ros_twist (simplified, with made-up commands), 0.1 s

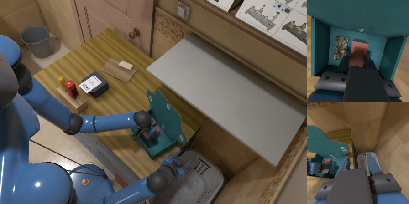R 550 -206 235, 78 25 -57, 31 -95 0, 52. L 533 33 68, 28 2 -96, 8 -100 0, 44. Base. Camera 212 -401 1241, 31 43 -85, 87 -49 7

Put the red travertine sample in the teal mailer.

right_twist: {linear: {x: 0.000, y: 0.000, z: 0.000}, angular: {x: 0.00, y: 0.00, z: 0.00}}
right_gripper: {position: 0.052}
left_twist: {linear: {x: 0.021, y: 0.003, z: -0.110}, angular: {x: -0.08, y: 0.50, z: 0.03}}
left_gripper: {position: 0.035}
cmd_vel: {linear: {x: 0.000, y: 0.000}, angular: {z: 0.00}}
